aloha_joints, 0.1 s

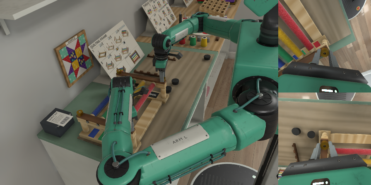R joints 77 46 -78 121 -97 97 66, 482 -175 979, 0 0 -100, -14 99 0, 29. L joints 86 48 -88 116 87 -90 -68, 511 195 979, 0 0 -100, -69 72 0, 28. Torso joints 648. Base. Camera 159 780 1677, 35 -71 -61, -92 -37 -10
[1.499, 0.829, -1.536, 2.028, 1.516, -1.576, -1.178, 0.26, 1.350, 0.799, -1.368, 2.112, -1.688, 1.684, 1.152, 0.26, 0.648, 0.000, 0.000, 0.000]

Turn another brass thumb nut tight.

[1.518, 0.830, -1.555, 2.031, 1.527, -1.567, -1.677, 0.00, 1.353, 0.797, -1.365, 2.111, -1.682, 1.690, 1.659, 0.00, 0.645, 0.000, 0.000, 0.000]
